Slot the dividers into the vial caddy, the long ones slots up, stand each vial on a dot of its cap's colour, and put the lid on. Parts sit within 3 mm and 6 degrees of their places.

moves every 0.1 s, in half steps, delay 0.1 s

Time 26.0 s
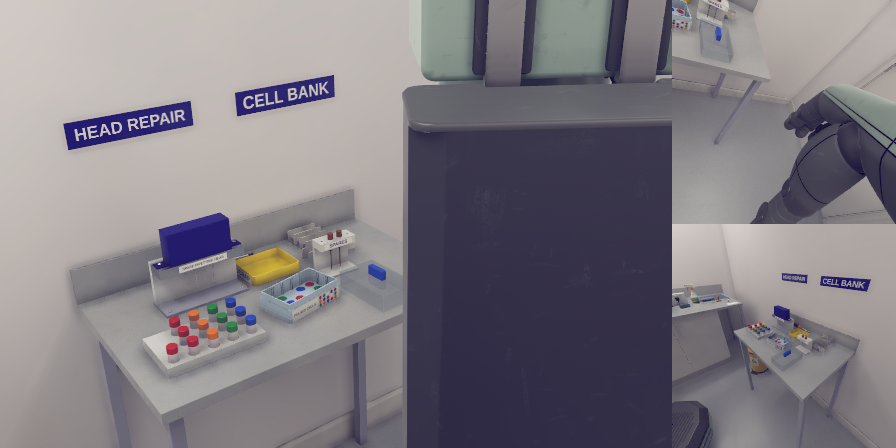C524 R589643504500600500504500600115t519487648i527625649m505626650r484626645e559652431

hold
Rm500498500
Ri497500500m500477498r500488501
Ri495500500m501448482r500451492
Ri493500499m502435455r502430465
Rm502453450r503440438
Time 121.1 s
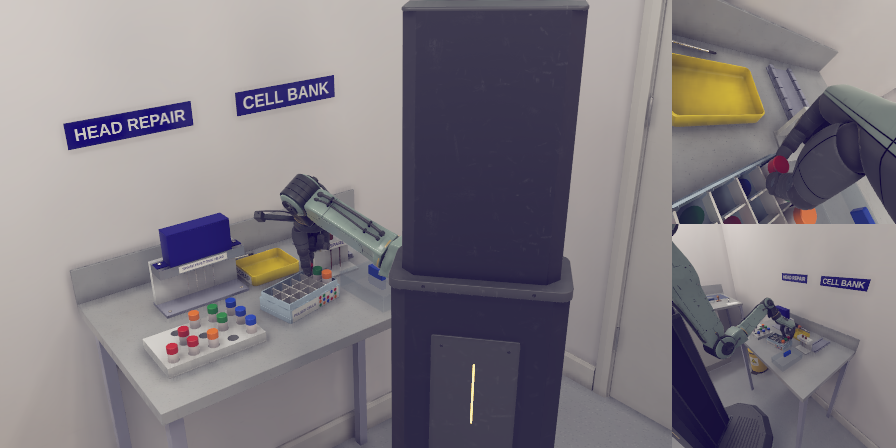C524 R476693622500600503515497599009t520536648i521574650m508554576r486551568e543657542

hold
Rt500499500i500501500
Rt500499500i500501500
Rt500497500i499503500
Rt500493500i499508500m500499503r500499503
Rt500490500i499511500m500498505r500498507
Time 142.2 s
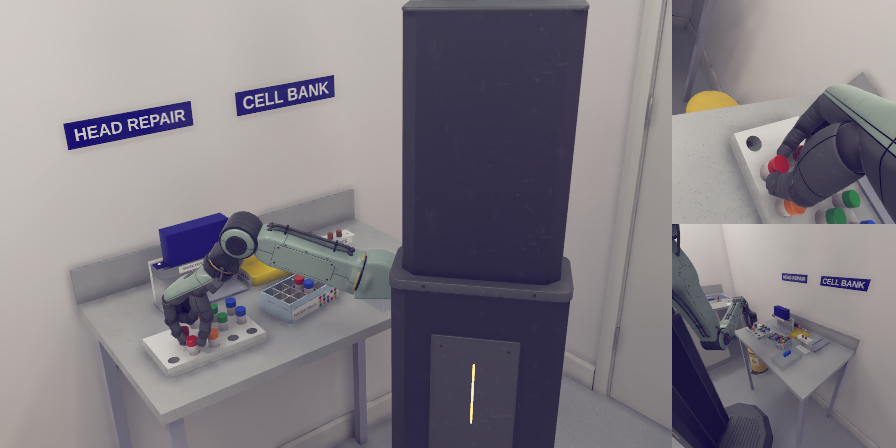C524 R419695550500600500406500533009t519536649i521576651m508552589r487549580e533655534

Rt501506498i501493498m500500497r500500497
R500498500t501509497i501490497m500500496r500500496
R500490500
R500478500t501510497i501490497m500500496r500500497
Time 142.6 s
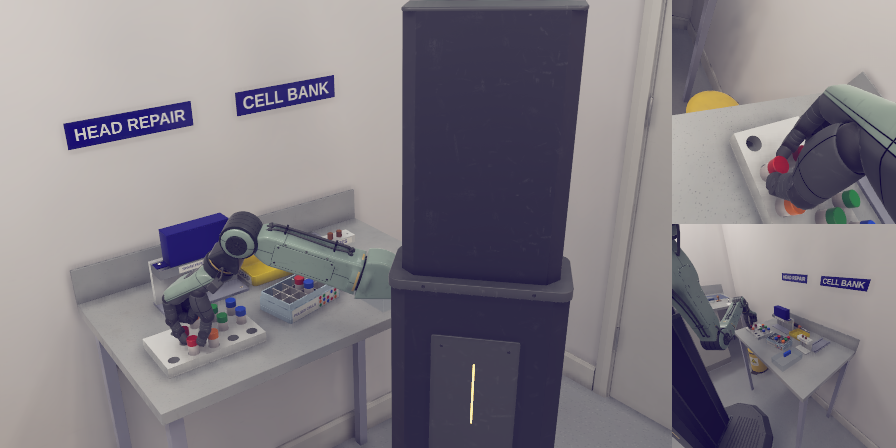C524 R419695550500600500406500533007t519537648i521574650m508552586r487549577e533655534

R500458500t501510498m500500496r500500497
R501440502m500500496r500500497
R504434505m500500496r500501497
R512440511499502498500m500500496r500501497
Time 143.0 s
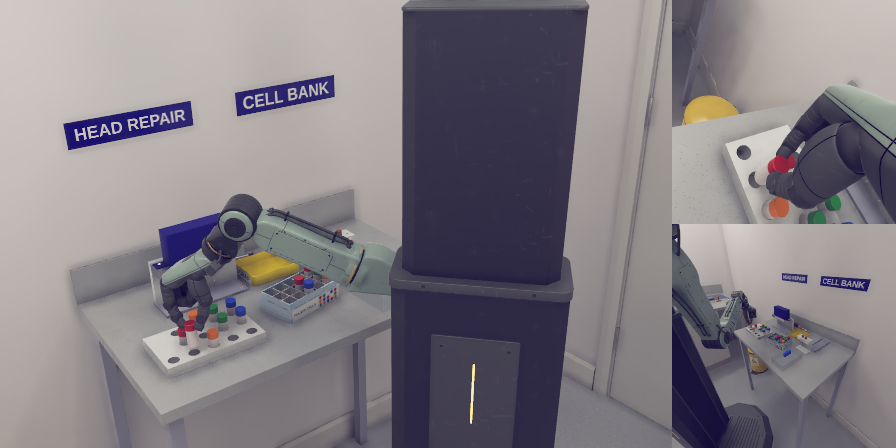C524 R419684550499600500406499533007t519537648i521574650m508553582r487549573e531655534

R533460529499506498500
R553480549500508500500m500500497r500501497
R574496568502510499500
R588500580502512499500m500501498r500501498
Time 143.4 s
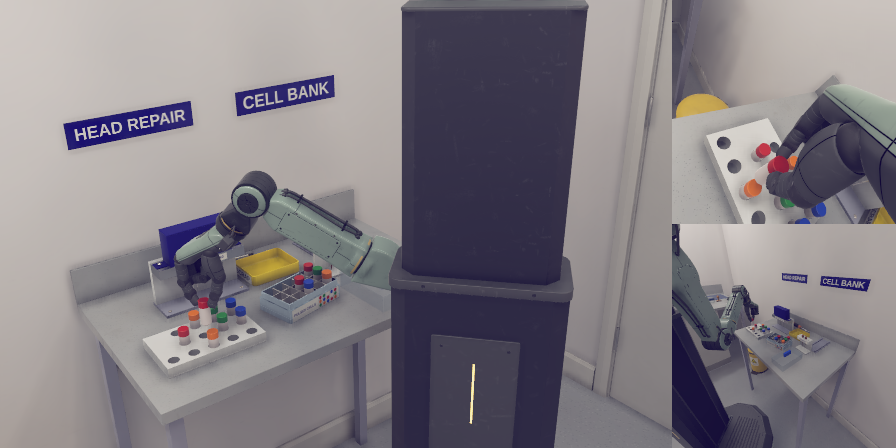C524 R428677558499600500407499537007t519537648i521574650m508553578r486550570e533656535

R592500585500514500500
R592500585499514498500m500501499r500501499
R593502586500514497500
R593502586502514499500
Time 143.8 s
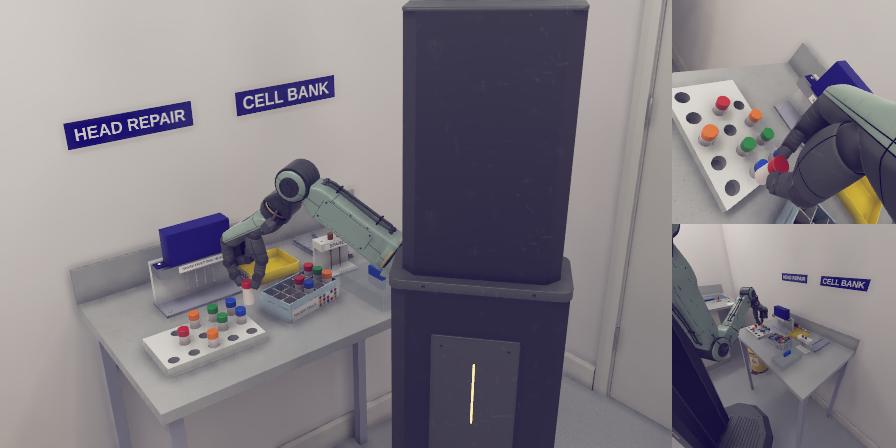C524 R448677577499600499411500546008t519537648i521574650m508554576r486551568e546658536

R593502586502514499500
R593500586502514499500
R589500582502514499500
R581502575500512497500
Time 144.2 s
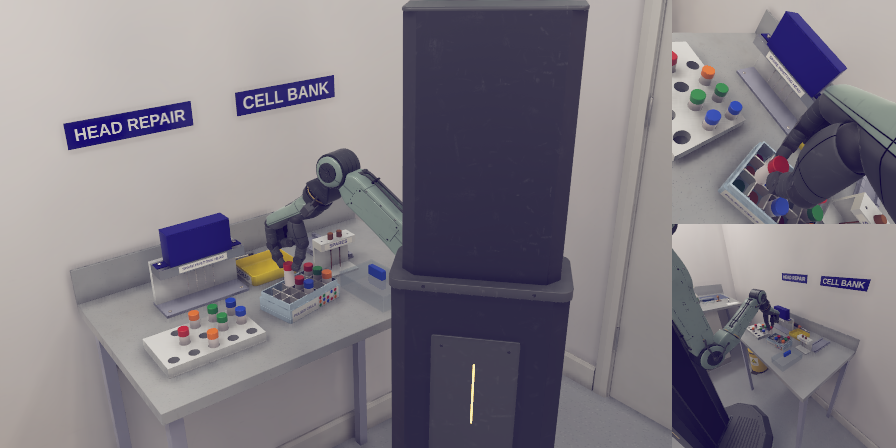C524 R469677595499600499417499555008t519537648i521574650m508554576r486551568e555659534

R561502558500510497500
R541502538
R521502521503504497500
R507502508
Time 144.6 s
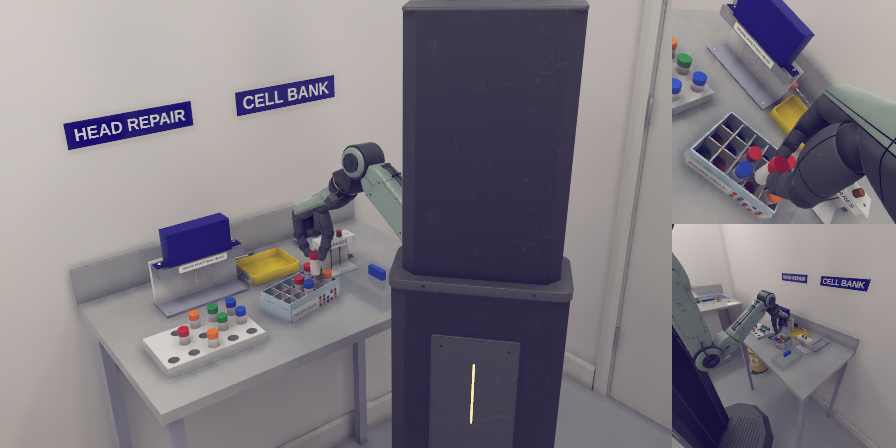C524 R481677607499600499420500560008t519537648i521574650m508554576r486551568e557659533

hold
R500500500
hold
hold
R502510499500500503500
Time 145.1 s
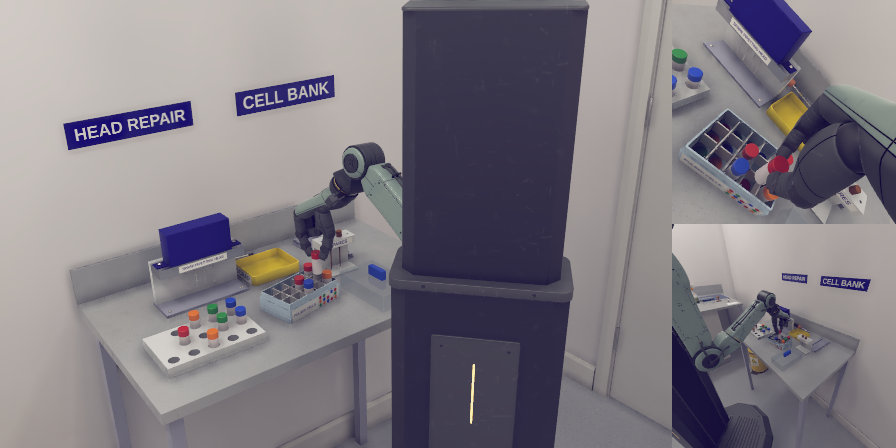C524 R481677607500600500421500561008t519537648i521574650m508554576r486551568e557659533

R503520500501500504500
R503532500
R500540500
R500544500
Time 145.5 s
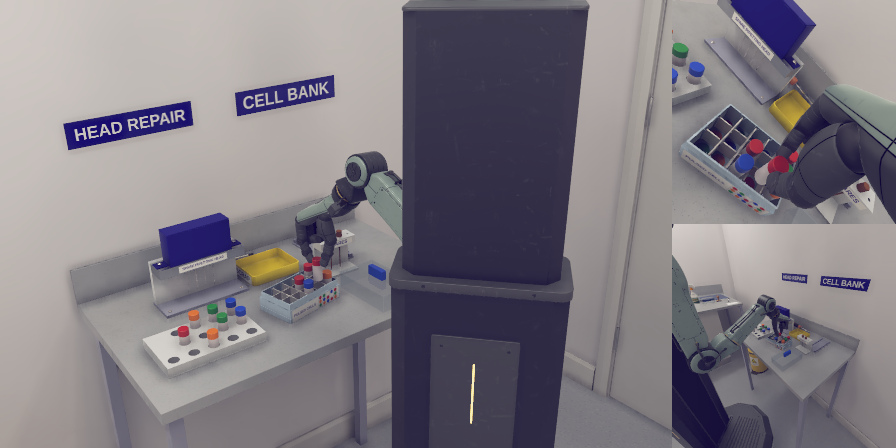C524 R481683607498600501421498561008t519537648i521574650m508554576r486551568e559659531

R500542500
R500534500
R502524499
R502516499
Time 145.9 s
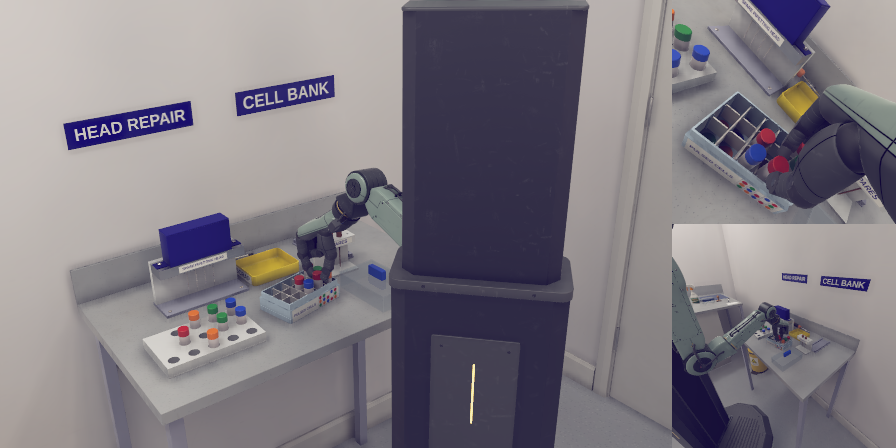C524 R481691607499600501421498561008t519537648i521574650m508554576r486551568e561659528

R500510500
hold
hold
Rt502507498i501493498
R500502500500502500500t500502499i500498499
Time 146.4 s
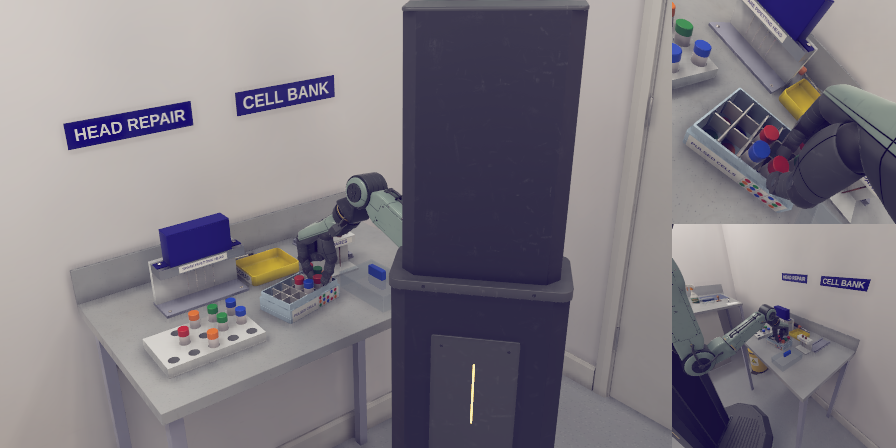C524 R481693607498600501421498561008t519537648i521574650m508554576r486551568e561659528

Rt500499500i500501500
hold
Rt500499500i500501500
Rt500499500i500501500
Rt500497500i499503500
Rt500494500i499507500m500499503r500499503
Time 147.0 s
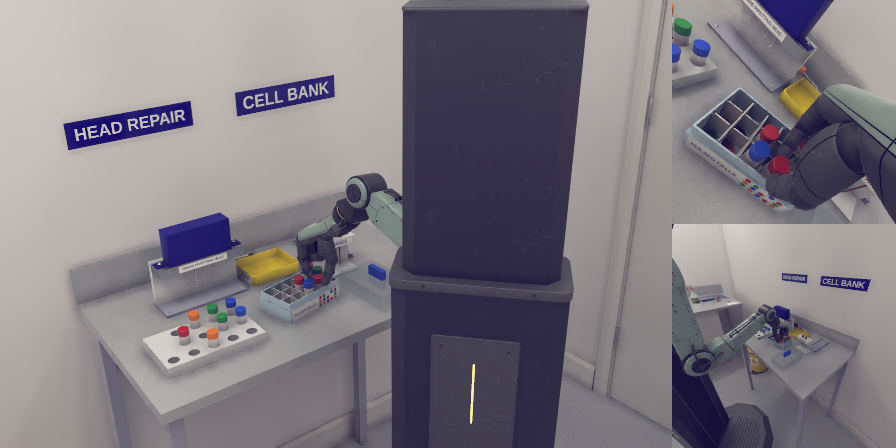C524 R481693607498600501421498562011t519535648i521576650m508554576r486551568e561659527

Rt501491500i499510500m500497505r500498507
Rt500491500i499510500m500499509r500497508
Rt500494500m500500507r500498508
Rm500501507
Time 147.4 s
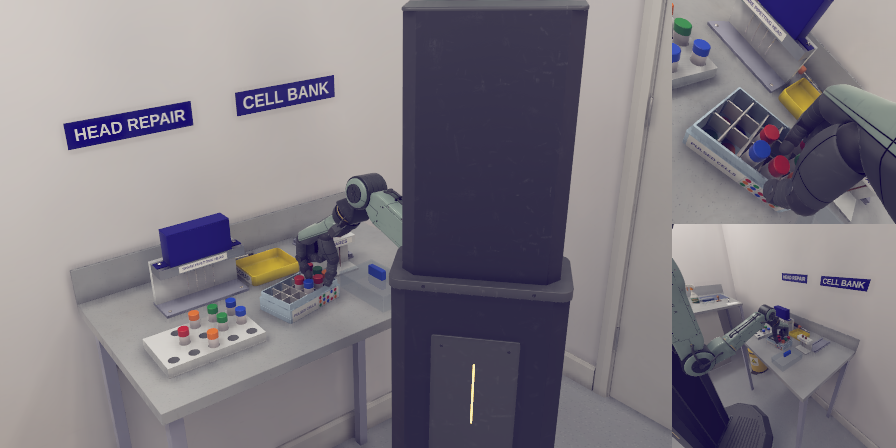C524 R481693607498600501421498562023t519527648i520586650m508551581r487549574e561659527

Rm500500503r500500503
R500492500m500500503
R500482500m500500502r500500501
R499474498
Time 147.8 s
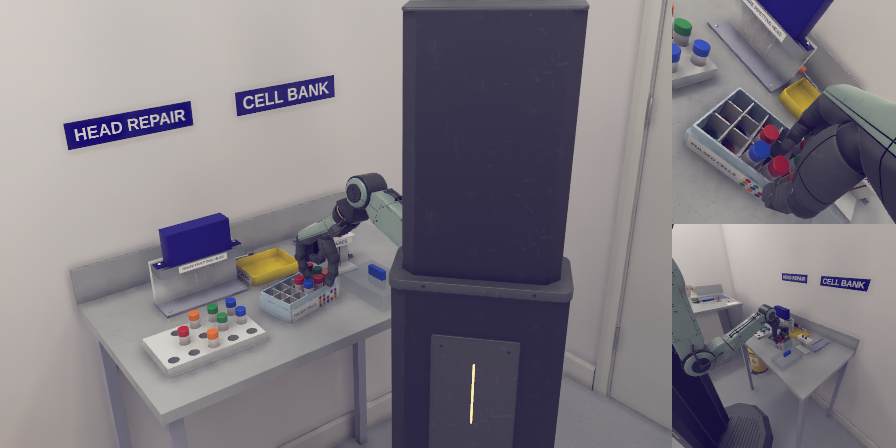C524 R481692607498600501421498562028t519524648i519589650m508552588r487548579e561659528

R496468498
R482474494500496500500
R460486484500488500500
R434496473499480498500
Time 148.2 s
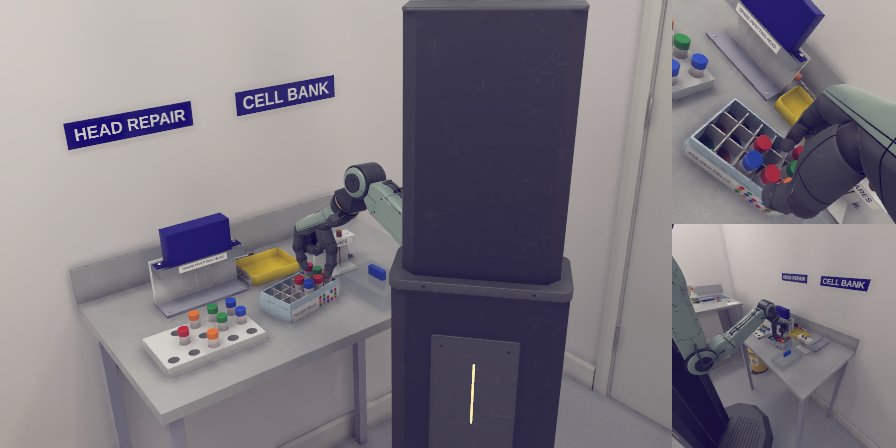C524 R480686606498600501420498561028t519524648i519589650m508552589r487548579e560659529

R406500462499474498500
R390500455500470500500
R384500452500468500500
R386500453500468500500
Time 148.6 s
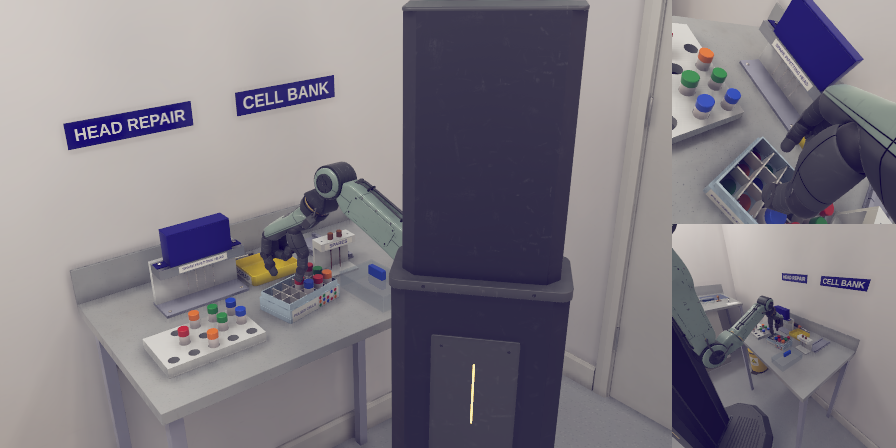C524 R461686599499600501411499545028t519524648i519589650m508552589r487548580e552659537

R393500455498470501500
R413504464498474501500
R439508476498482501500
R467514486498490501500
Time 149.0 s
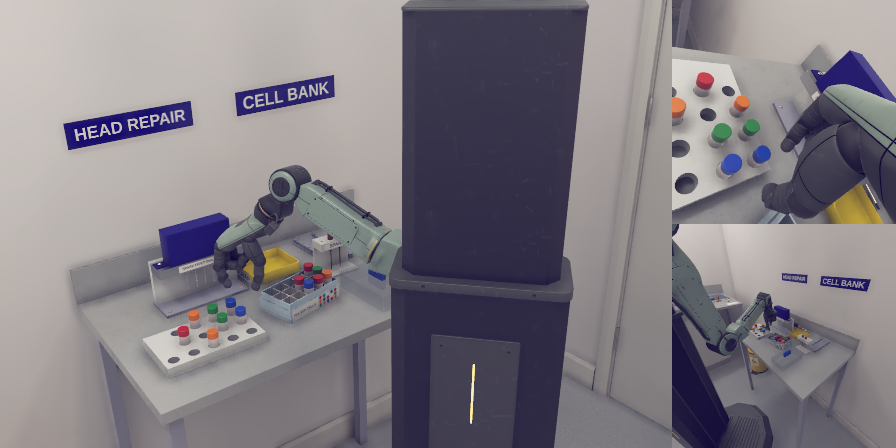C524 R438687589501600501403501524028t519524648i519589650m508552589r487548580e538656544

R488518495
R499514498
hold
R501502502
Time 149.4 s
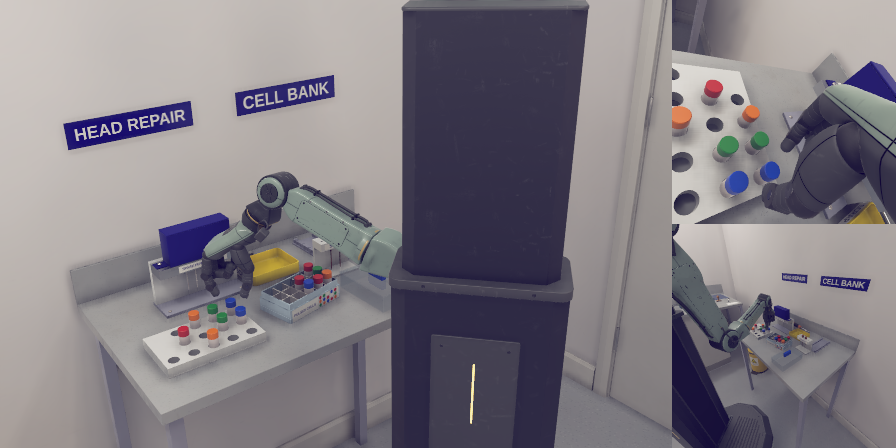C524 R433690587500600500402500519028t519524648i519589650m508552589r487548580e535655544

hold
Ri500499500
R500508500t500503500i500495500
R500518500t501507500i501492500
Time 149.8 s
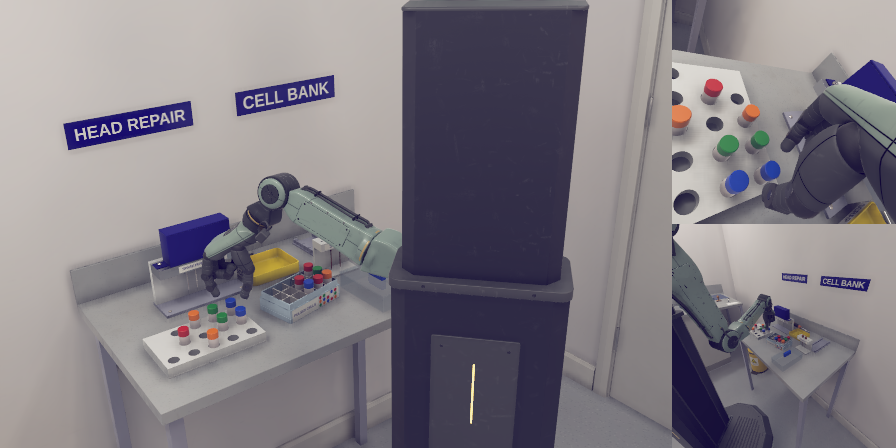C524 R433690587500600500402500520028t519524648i519589650m508552589r487548580e536655544

R500522500t500510500i501490500
R498520501t500511500i501489500
R500516500t500510500i501494500
Rt500503500i501495500
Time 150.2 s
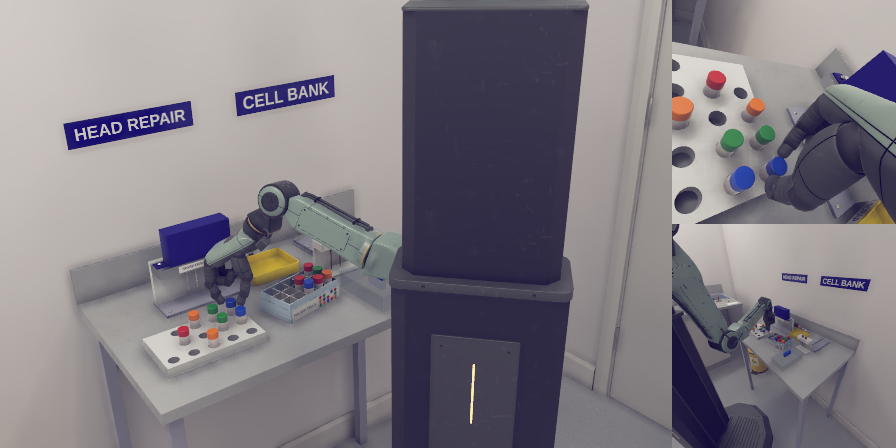C524 R433695588500600500402500520011t519535648i521577650m508552589r487548580e536656544

Rt500498500
Rt500501499i500493498m500500499r500500499
Rt501507498i501491497m500500496r500500496
Rt501510497i501491497
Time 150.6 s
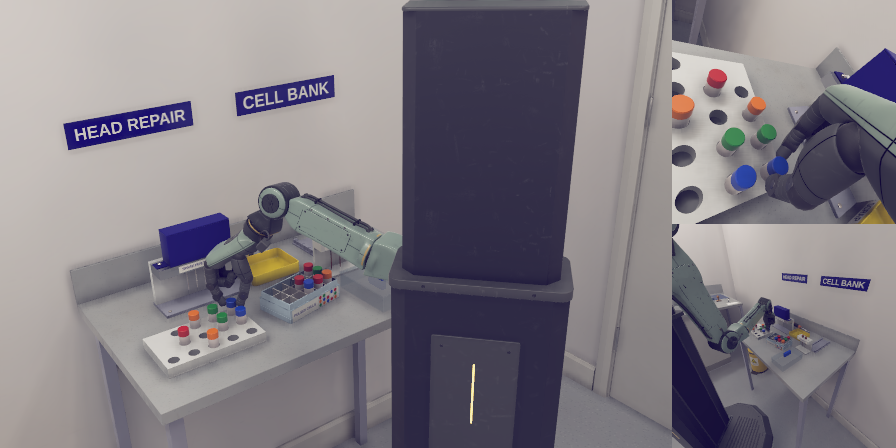C524 R433695587500600500402500520009t519534649i521573650m508552589r487548579e536656544

R500494500i501493498m500500496r500500496
R500488500t501510498i501492498m500500496r500500497
R500470500m500500496r500500497
R500450500m500500496r500501497
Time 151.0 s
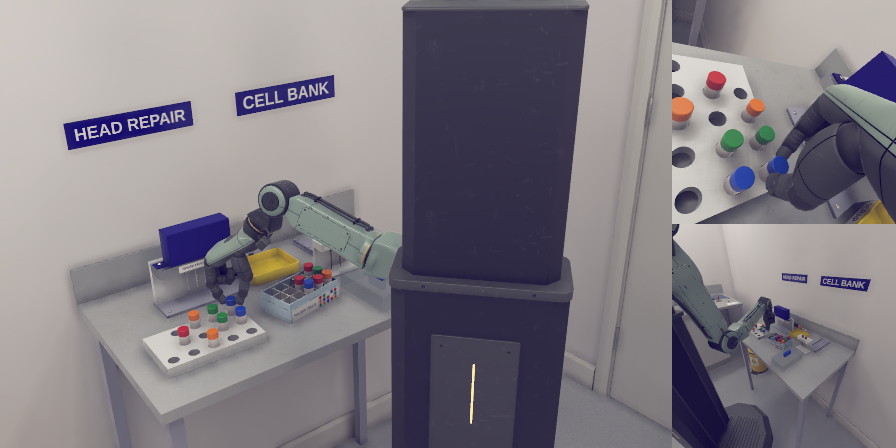C524 R433693587500600500402500520008t520536648i521573650m508552583r487548574e536656544

R501438502
R504436505m500500496r500501497
R517450514500504500500
R534468527500510500500m500501497r500501497
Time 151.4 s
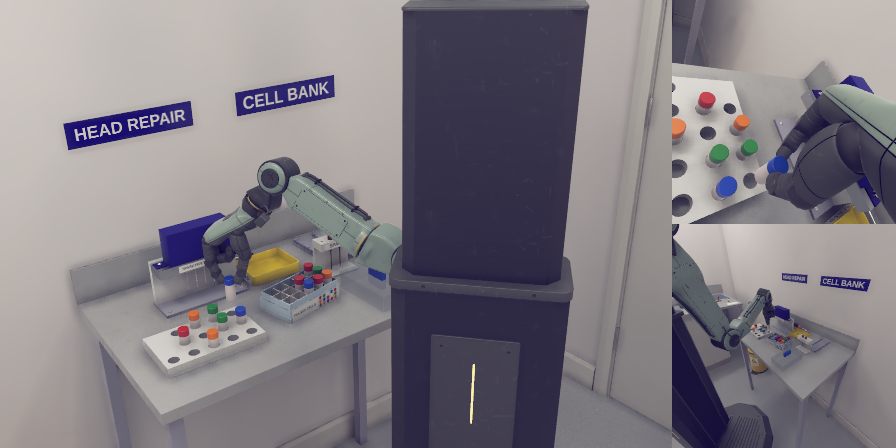C524 R434680588500600500402499520008t520536648i521574650m509553579r487549571e534655546

R554484544499518498500
R575494559499522498500
R586500569500524500500m500501499r500502499
R590500573500526500500
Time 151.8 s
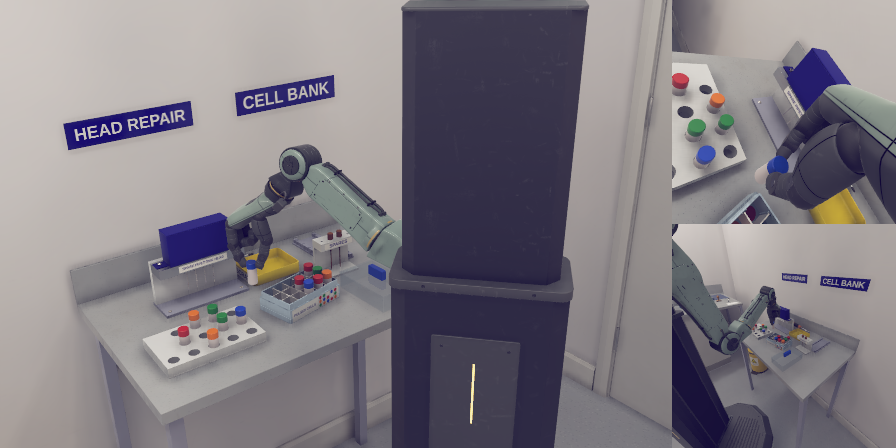C524 R448677599500600500406500534008t520536648i521574650m509554577r486550568e538656546

R587500570502526499500
R579502564500524497500
R562502550500520497500
R543500534502514499500
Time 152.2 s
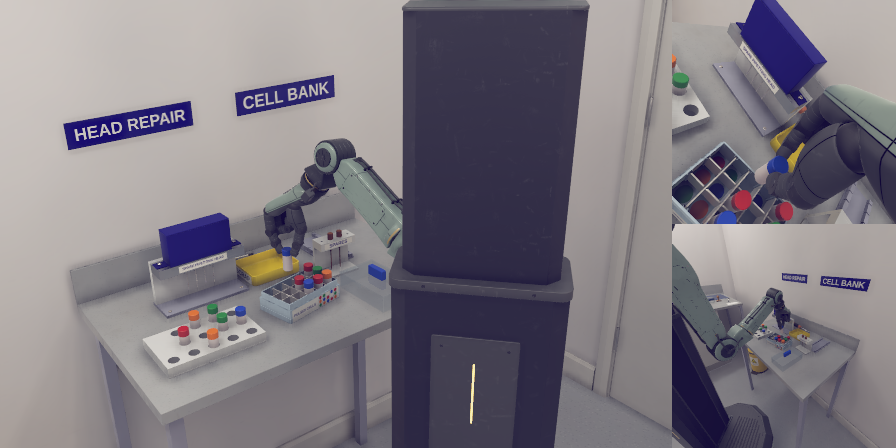C524 R466677614500600499414500551009t520536648i521574650m509554576r486552568e546657545

R523500520502508499500
R507502508
hold
hold
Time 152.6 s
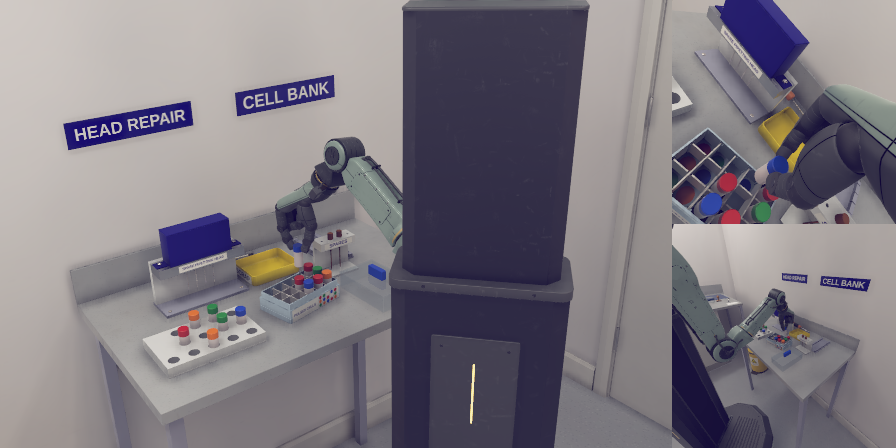C524 R470677617500600500416500555009t520536648i521574650m509554576r486552568e547657545

R500500500
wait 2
R500506500
R501514502498500501500
R501526502
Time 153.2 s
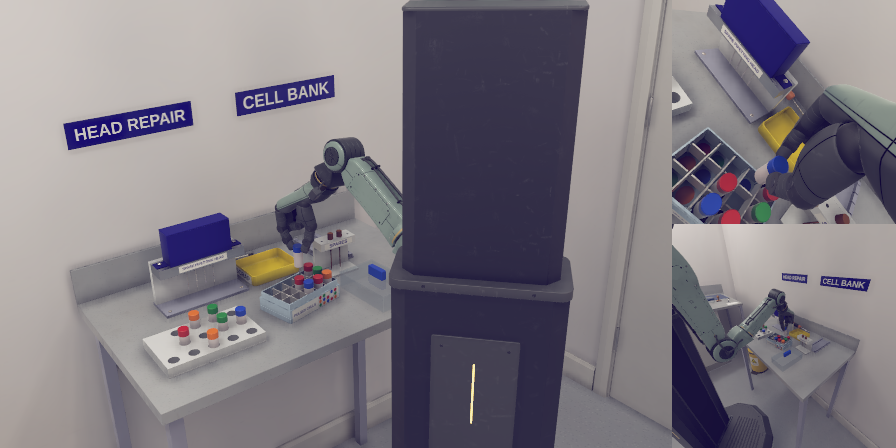C524 R470678617500600500416500555009t520536648i521574650m509554576r486552568e547657545

R500536500
R500542500
R502544499
R502538499
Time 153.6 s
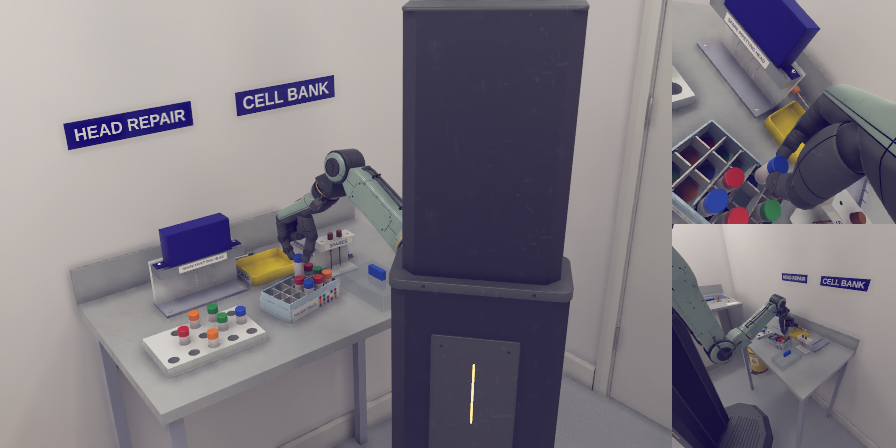C524 R470685617500600499416500555009t520536648i521574650m509554576r486552568e549658543

R500528500
R500518500
R500512500
R500506500
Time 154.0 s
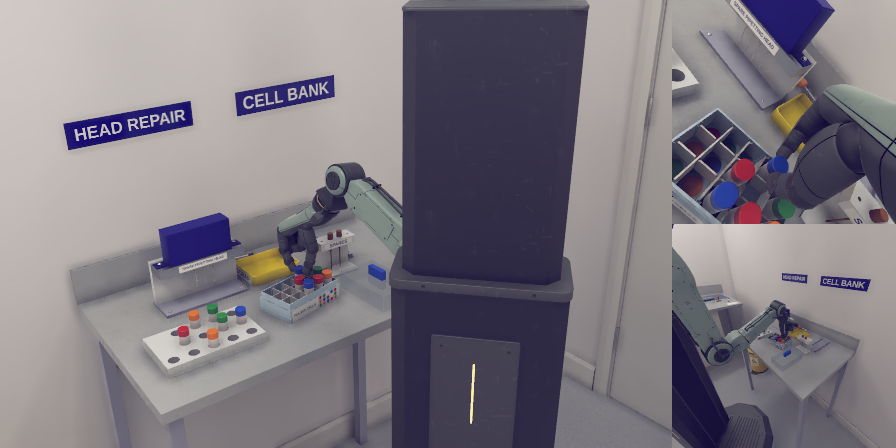C524 R470692617500600499416500555009t520536648i521574650m509554576r486552568e550658541

hold
hold
R500500500500502500500t501506498i501493498
Rt500502500i500498500
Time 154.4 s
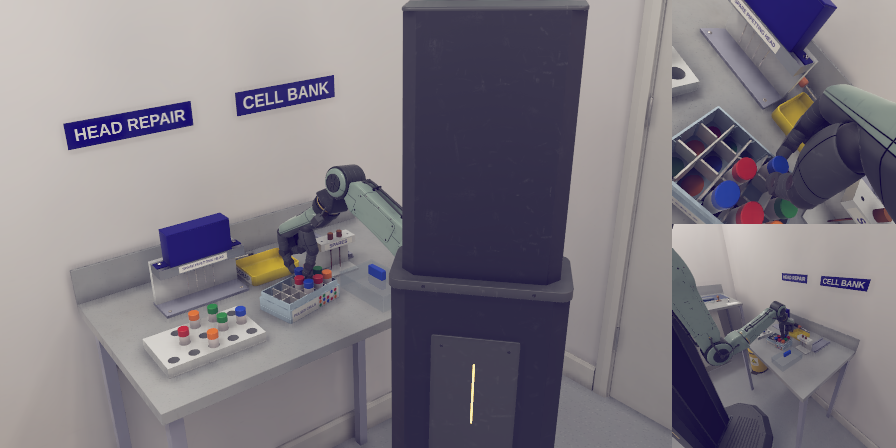C524 R470693617500600499417500555009t520536648i521574650m509554576r486552568e551658541

Rt500499500i500501500
hold
Rt500499500i500501500
Rt500499500i500501500
Rt500497500i499503500
Rt500493500i499508500m500500502r500498504
Rt500490500i499511500m500498508r500499506
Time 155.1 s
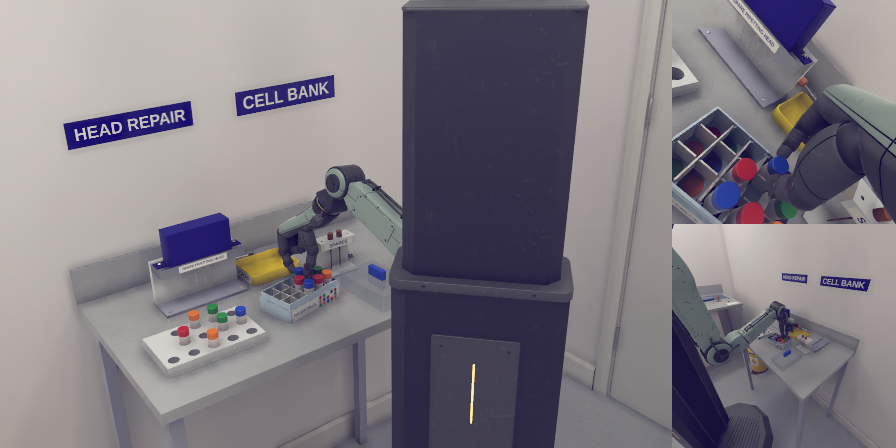C524 R470693617500600499417500556013t519534648i521576650m509554576r486552568e551658541

Ri499510500m500499505r500499506
Rm499499509r500499506
Rm499500507r500498505
Rr500498505
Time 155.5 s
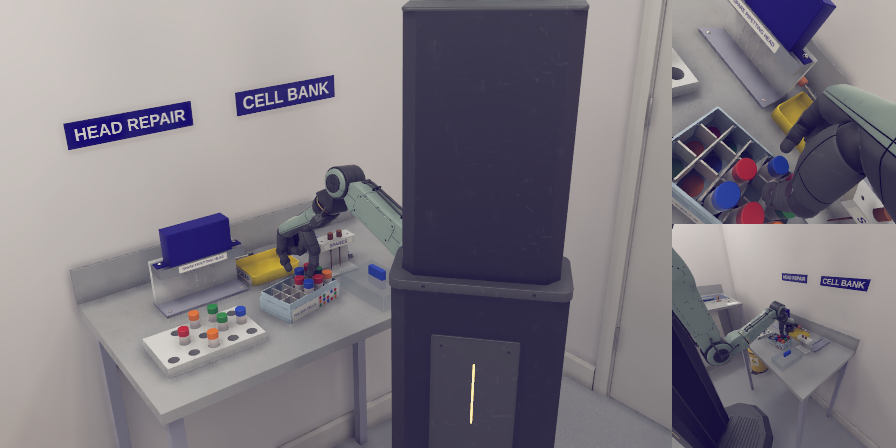C524 R470693617500600499417500556027t519524648i519588650m508553583r487550575e551658541

R502496499
R502488499m500500501
R500478500m500500501
R499468498
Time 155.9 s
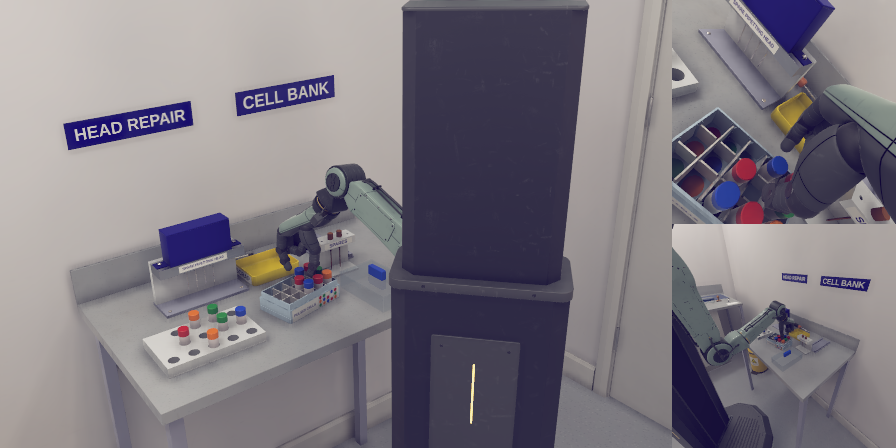C524 R470692617500600499417500556028t519524648i519589650m508552589r487548579e551658541

R492470491
R479482476500502500500
R462494453
R446500428
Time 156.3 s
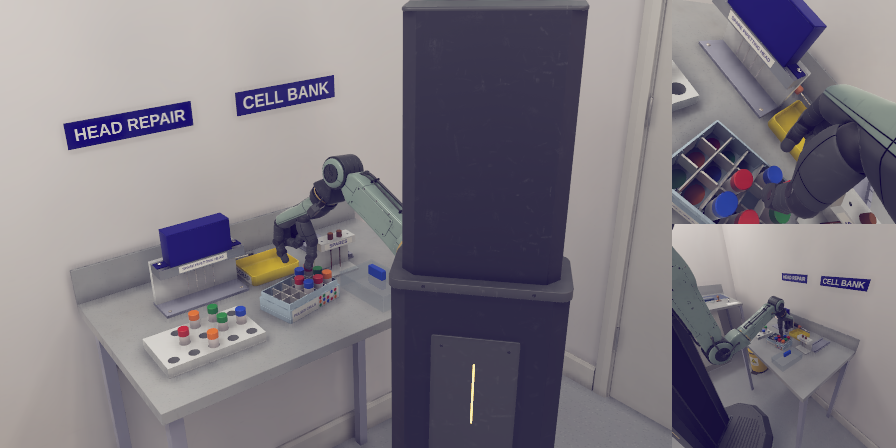C524 R468686615499600500417500556028t519524648i519589650m508552589r487548579e550658541

R434500412
R428500404500502500500
R426500405
R430500410
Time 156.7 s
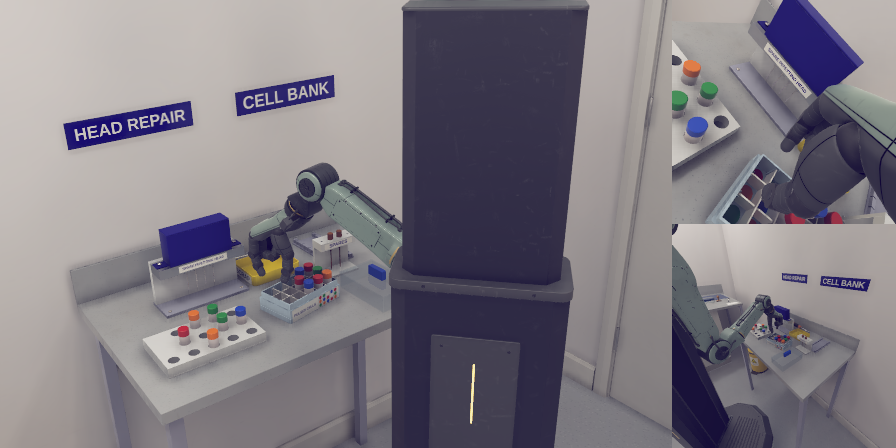C524 R454686597500600500418500557028t519524648i519589650m508552589r487548579e548658538

R440504422500500500500
R457508444
R474514467498500501500
R490518485
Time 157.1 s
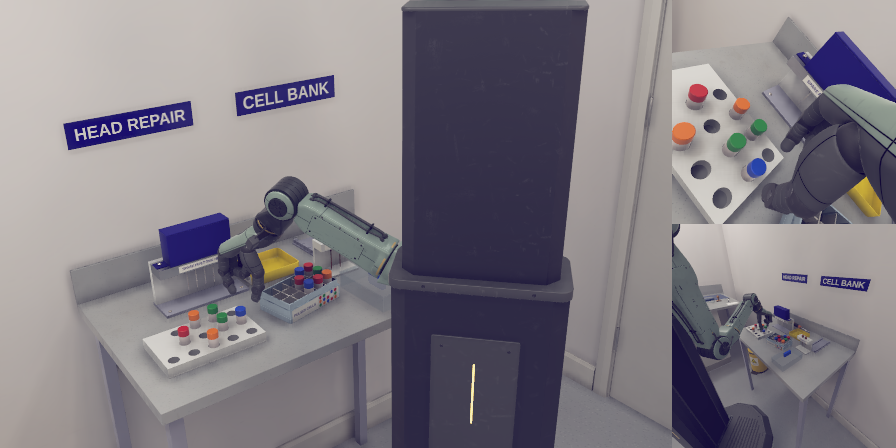C524 R441687580501600501418500558028t519524648i519589650m508552589r487548579e544658536

R497516497
R501510502
hold
hold
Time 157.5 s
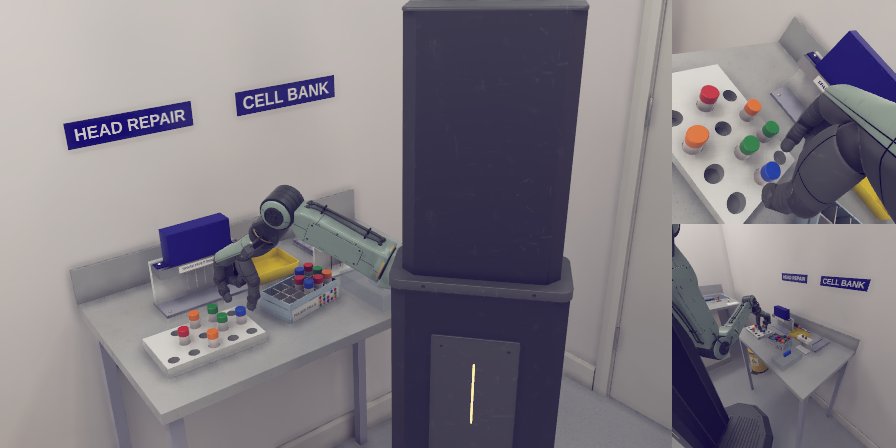C524 R440690578500600500418500558028t519524648i519589650m508552589r487548579e544658536

R500510500t500501500i500497499
R502520499t500504500i500494499
R502522499t500508500i501491500
R500518500t500510500i501489500
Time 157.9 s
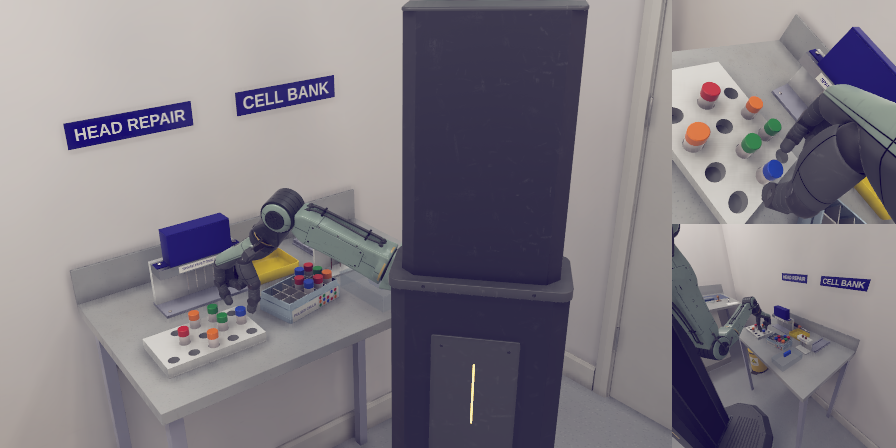C524 R440692578500600500418500558026t519525648i520587650m508552589r487548579e545658536

R500512500t500510500i501489500
Rt500509500i500495500
Rt500503500i500496500
Rt500499500i500498500
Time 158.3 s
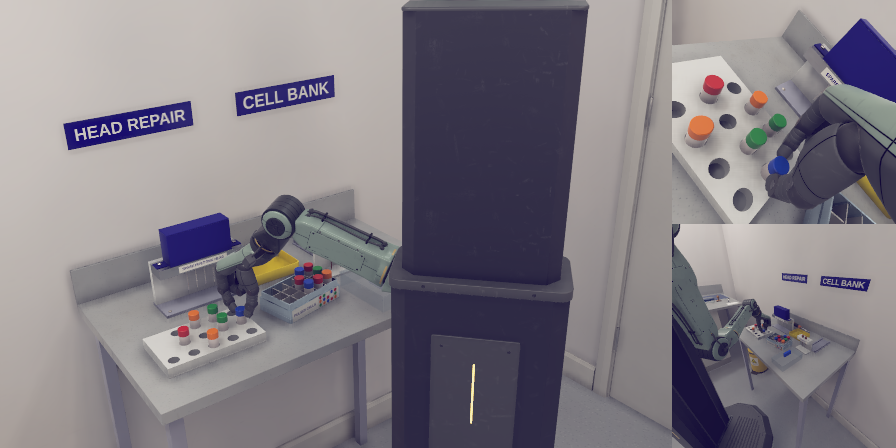C524 R440695578500600500418500558009t519536649i521576650m508552589r487548579e546658535

Rt501502499i501494498m500500499r500500499
R500498500t501507498i501491497m500500496r500500496
R500492500t501509497i501491497
R500482500t501510497m500500496r500500496
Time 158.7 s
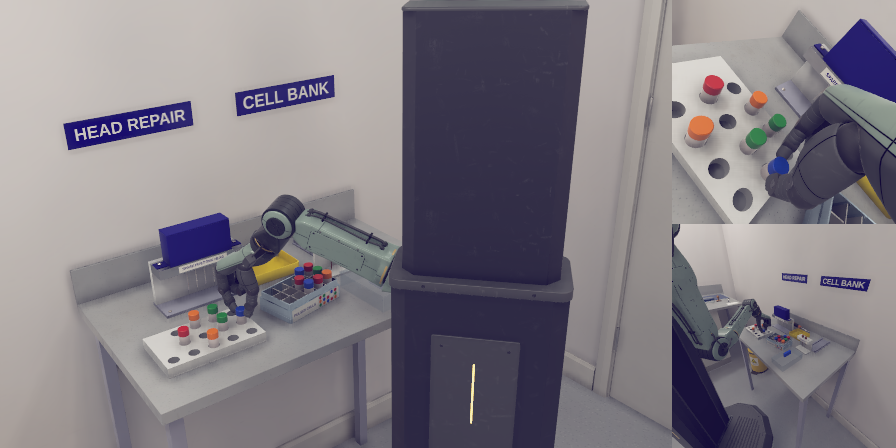C524 R440695578500600500418500558009t520535649i521573649m508552588r487548578e546658535

R500462500i501492498m500500496r500500497
R500444500m500500496r500500497
R503438503m500500496r500501497
R508440506
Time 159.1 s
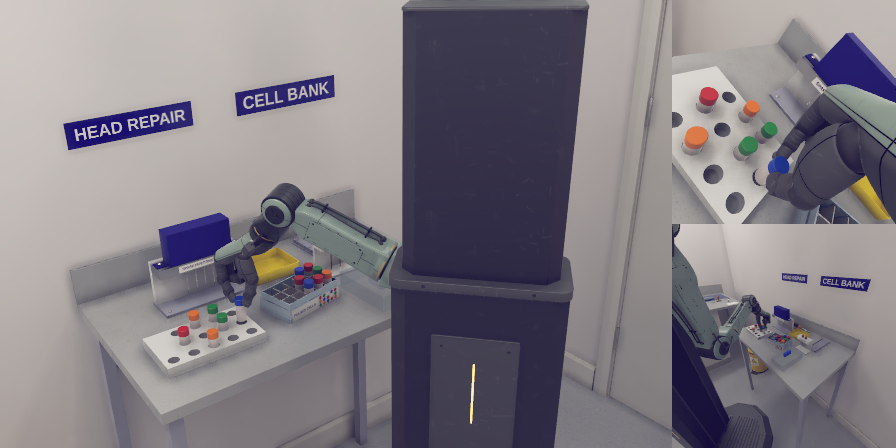C524 R440687578500600500418500558008t520536648i521574650m508553583r487548573e544658536

R523456520i501491497m500500496r500501497
R540474537
R558490555m500500497r500501497
R574496568m500501498
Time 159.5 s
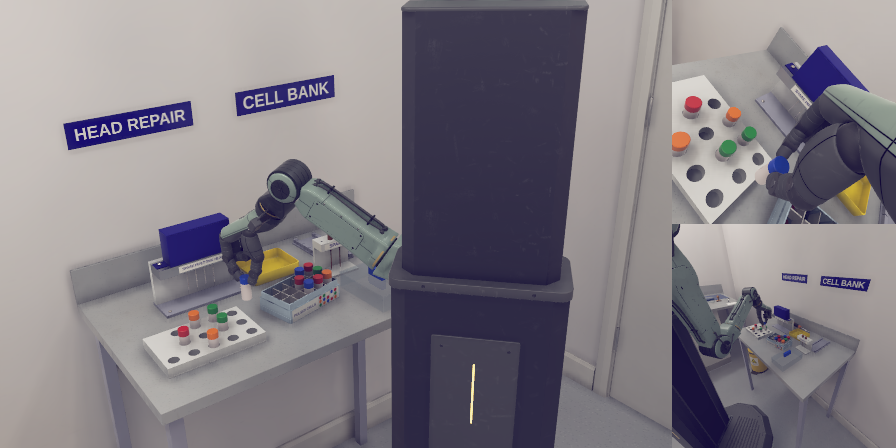C524 R445677582500600500418500558008t520536648i521574650m508553578r487550570e543658537

R579500569
R571500563m500501499r500502499
R551502546
R531500529
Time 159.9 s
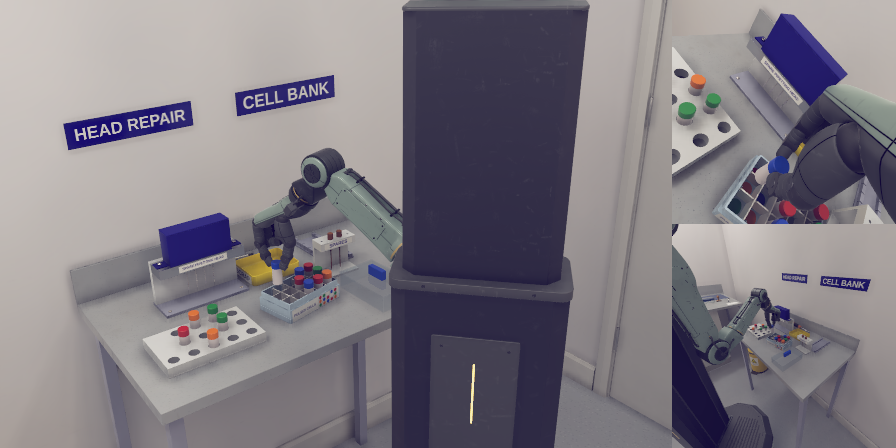C524 R461677597499600500418500557008t520536648i521574649m508554576r487551568e550658537

R516500515
R505502506
hold
hold
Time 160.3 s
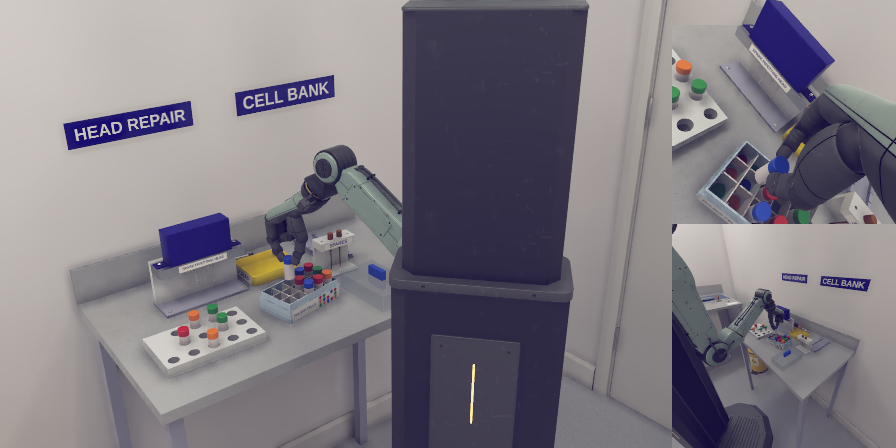C524 R466677601500600500418500558008t520536648i521574649m508554576r487552567e551658537

hold
R499510498
R499520498503500500500
R500532497
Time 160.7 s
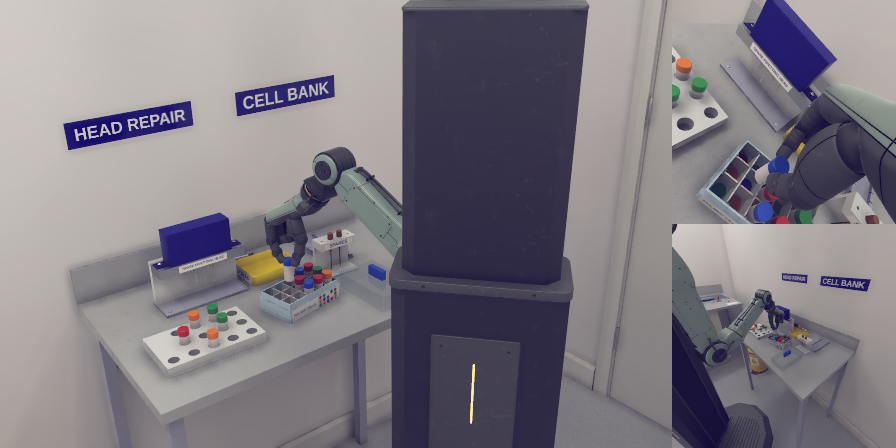C524 R465679601500600500418500558008t520536648i521574649m508554576r487552567e551658537

R502540499
R500544500
R500542500
R500534500
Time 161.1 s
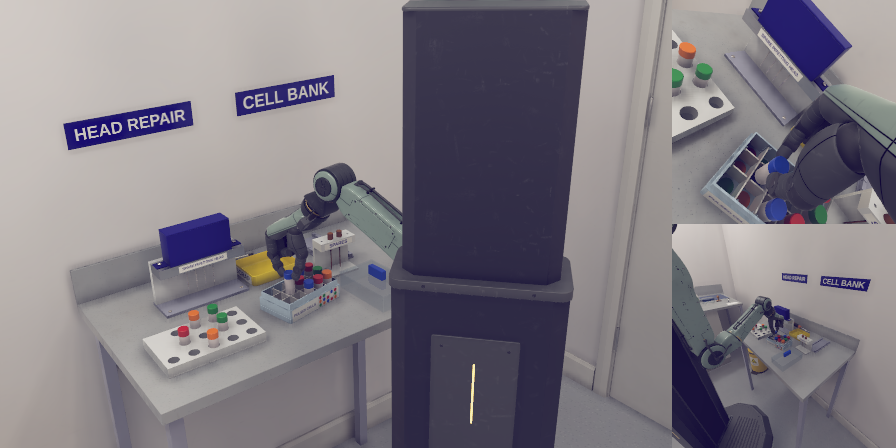C524 R465688601500600501418499558008t520536648i521574649m508554576r487552567e554659535

R500524500
R500516500
R500510500
R501504502
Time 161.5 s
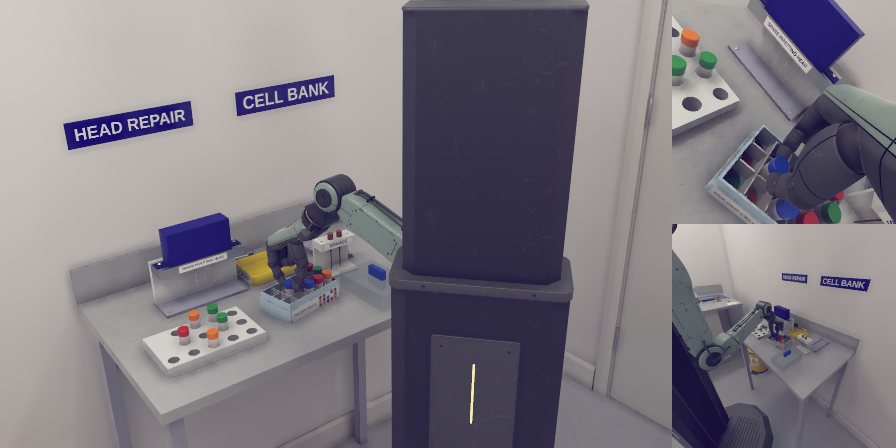C524 R465693601500600501418499558008t520536648i521574649m508554576r487552567e556659533

hold
R502500499
hold
hold
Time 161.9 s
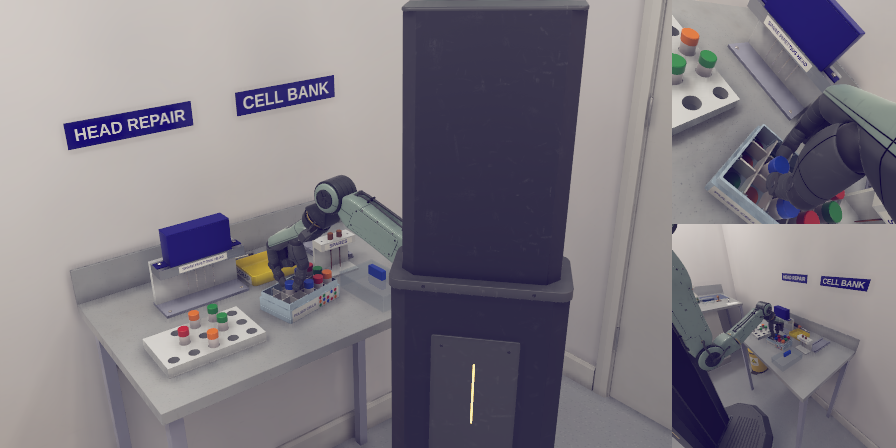C524 R465693601500600501418499558008t520536648i521574649m508554576r487552567e556659533

hold
R500500500500502500500t500504499i501495499
R500500500500504500500t500499500i500499500
Ri500501500
hold
